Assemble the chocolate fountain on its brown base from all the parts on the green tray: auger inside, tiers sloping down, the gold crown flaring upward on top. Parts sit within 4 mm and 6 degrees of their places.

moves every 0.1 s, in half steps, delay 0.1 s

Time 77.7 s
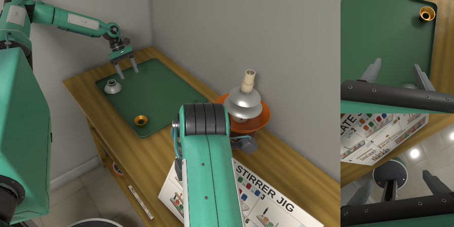C545 R513633322500600500529500404110e508590230 L441693510534584458421501438070e352599495

L396526526498502501500e459494483
L415520520e471498488
L439514514
L472506506
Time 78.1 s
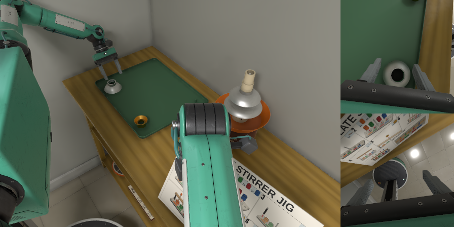C545 R513633322500600500529500404110e508590230 L424698515534584457421500439070e345598492

L489500501
hold
hold
hold
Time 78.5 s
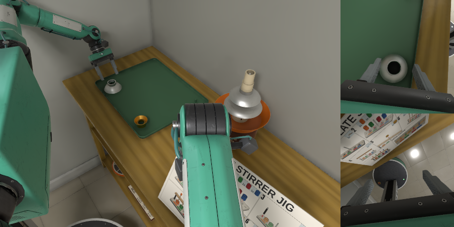C545 R513633322500600500529500404110e508590230 L422698516533584457421500439070e345598492

hold
L500496496
L502496495
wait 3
L499510498500500500497
